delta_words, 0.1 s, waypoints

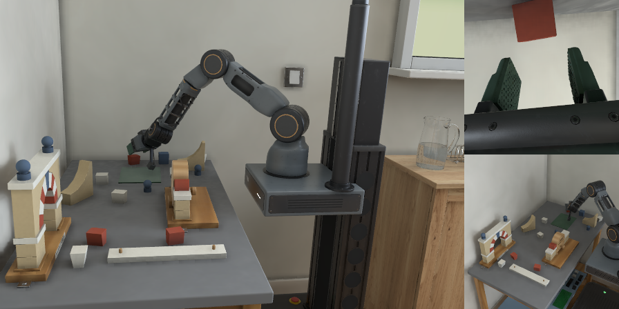R -357 440 1709, -59 50 63, -73 0 -68, 54. Base. Camera 510, 1 25 97, 100 -5 0

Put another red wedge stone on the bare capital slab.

R left 12 down 35 away 12 cw 1 tipright 1 B500500500
